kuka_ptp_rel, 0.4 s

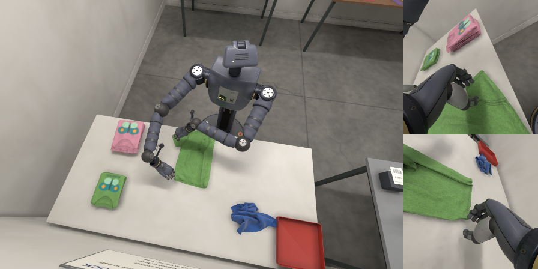R joints 72 27 -67 46 103 -75 -71, 664 -191 76, 0 0 -100, 15 99 0, 29, tips 15 25 124, 21 69 125, 4 69 125, -12 70 122, -28 72 110. L joints 74 -3 -93 95 52 -60 41, 391 -220 76, -1 1 -100, -44 90 1, 35, tips 15 -22 124, 21 -72 125, 4 -72 126, -13 -72 122, -28 -74 109. Torso joints 650. Base. Camera 857 113 1298, -39 -15 -91, -37 93 1

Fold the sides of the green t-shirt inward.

R: PTP_REL {A1 -1.53, A2 -4.16, A3 -0.71, A4 -2.00, A5 -1.29, A6 3.78, A7 1.57}
R: GRIP(29.4)
L: PTP_REL {A1 -4.87, A2 -8.95, A3 1.19, A4 -14.35, A5 -2.01, A6 1.79, A7 -5.34}
L: GRIP(34.9)
